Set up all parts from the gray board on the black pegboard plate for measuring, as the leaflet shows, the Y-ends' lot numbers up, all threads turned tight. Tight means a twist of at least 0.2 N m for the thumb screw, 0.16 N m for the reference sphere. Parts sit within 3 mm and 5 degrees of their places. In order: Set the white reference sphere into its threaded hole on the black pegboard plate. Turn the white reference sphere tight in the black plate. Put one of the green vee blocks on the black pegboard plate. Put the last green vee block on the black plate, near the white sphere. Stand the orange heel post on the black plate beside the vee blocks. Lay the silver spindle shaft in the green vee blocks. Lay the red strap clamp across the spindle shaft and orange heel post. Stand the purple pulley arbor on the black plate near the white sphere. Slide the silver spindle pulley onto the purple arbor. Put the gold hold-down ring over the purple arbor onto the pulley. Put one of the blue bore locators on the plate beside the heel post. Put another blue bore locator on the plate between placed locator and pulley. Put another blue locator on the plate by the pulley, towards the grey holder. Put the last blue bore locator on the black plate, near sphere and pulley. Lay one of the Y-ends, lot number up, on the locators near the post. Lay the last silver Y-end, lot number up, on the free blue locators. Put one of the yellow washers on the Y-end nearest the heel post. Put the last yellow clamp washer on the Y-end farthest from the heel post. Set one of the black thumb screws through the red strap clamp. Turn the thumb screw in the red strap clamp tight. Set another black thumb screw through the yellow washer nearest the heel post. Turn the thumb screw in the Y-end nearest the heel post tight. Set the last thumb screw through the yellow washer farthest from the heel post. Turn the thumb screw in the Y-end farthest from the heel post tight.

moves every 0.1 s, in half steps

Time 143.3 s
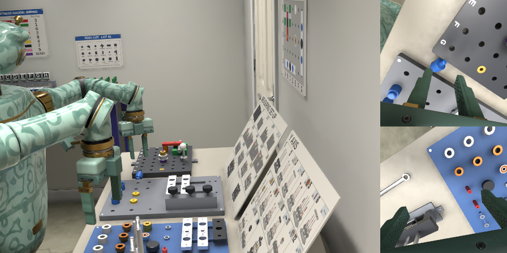C516 R442612487500600500532500595110e392563435 L445636641504599490593500536035e390583695

L498500496497538498500
L498500496496538500500
L498502496496538500500
L498502496497538498500
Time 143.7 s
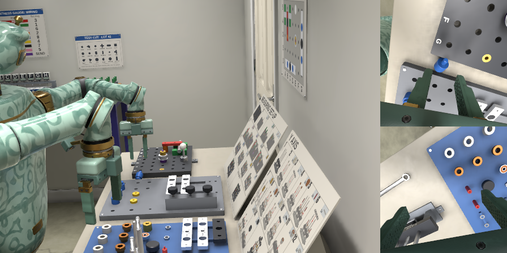C516 R442612487500600500532500595110e392563435 L445637640501599486600500504035e390583695

L498500496498538499500
L498500496497538501500
L498500496497538501500
L498500496496538500500
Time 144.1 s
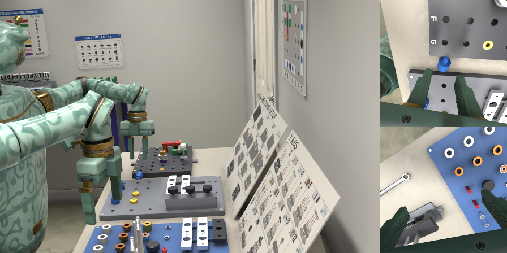C516 R442612487500600500532500595110e392563435 L445637639497599485598500479035e391583695

L496500495496538500500
L497500498496538502500
L497500498496538502500
L497500498497538501500
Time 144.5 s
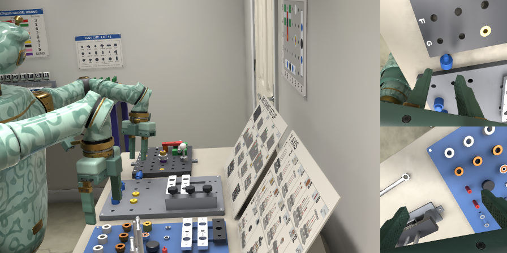C516 R442612487500600500532500595110e392563435 L444637639490598483586500450035e393583694

L497500498497538501500
L497500498497538501500
L497502498496538502500e516494496
L497502498498538503500
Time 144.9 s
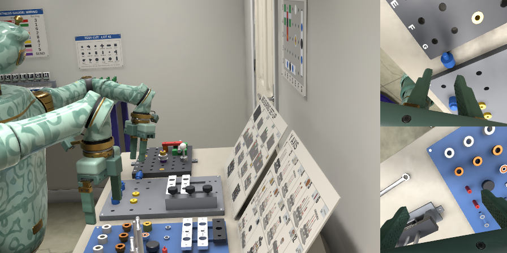C516 R442612487500600500532500595110e392563435 L444637638484598485569500427035e396582693

L497500498499538502500
L497500498499538502500
L497500498498538503500
L496500500498538503500
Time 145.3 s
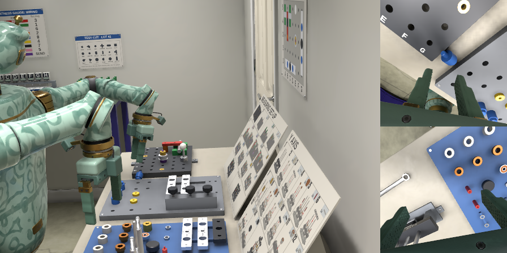C516 R442612487500600500532500595110e392563435 L443638638479597489545500411035e400582692

L497500501498538503500
L496500500498538503500
L497500498499538502500
L498500499499538502500e520492491
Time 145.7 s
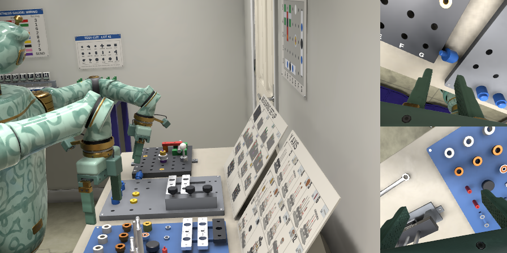C516 R442612487500600500532500595110e392563435 L442638637474597495518500402035e403582690

L497500501500538504500
L497500501500538504500
L497502501501538503500
L497500501499538502500
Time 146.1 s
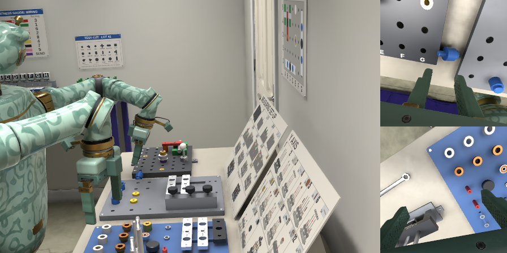C516 R442612487500600500532500595110e392563435 L442638638471596502493500400035e407581688

L498500499501538503500
L498500499501538503500
L497500501501538503500
L499500502501538503500
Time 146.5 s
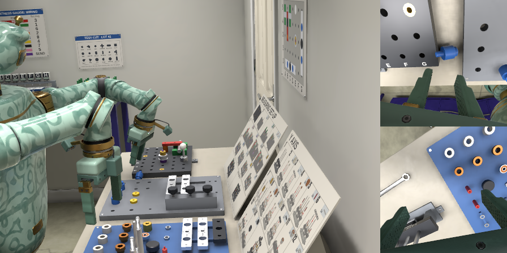C516 R442612487500600500532500595110e392563435 L442638638471595512462500407035e410581687

L499500502502538504500
L500500500502538504500
L500502500501538503500
L500502500502538501500
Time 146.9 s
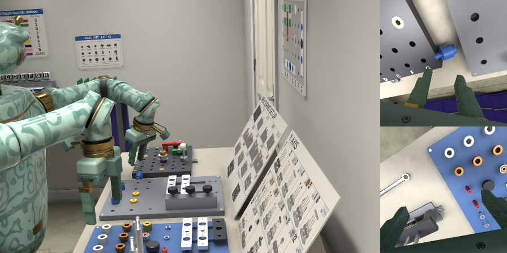C516 R442612487500600500532500595110e392563435 L442638638473594520441500420035e413581685

L499500502502538501500
L500500500502538504500
L500500500503538502500
L500500500502536501500
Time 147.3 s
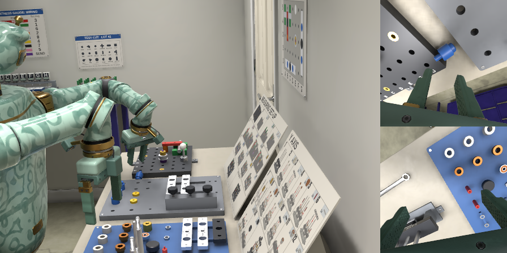C516 R442612487500600500532500595110e392563435 L442639638480593529418500442035e415582683

L500500500502522501500
hold
hold
hold
